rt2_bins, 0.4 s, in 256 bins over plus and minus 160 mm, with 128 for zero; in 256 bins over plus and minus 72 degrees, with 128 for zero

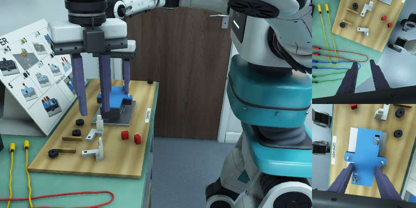R 499 -54 86, 0 0 -100, 100 5 0, 59. L 451 301 210, 0 0 -100, -84 -54 0, 34. Base. Camera 278 780 469, 9 -89 -45, -99 -11 3

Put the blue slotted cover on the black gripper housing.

0 128 128 127 128 128 128 107 128 128 128 128 128 128 187 128 128 128
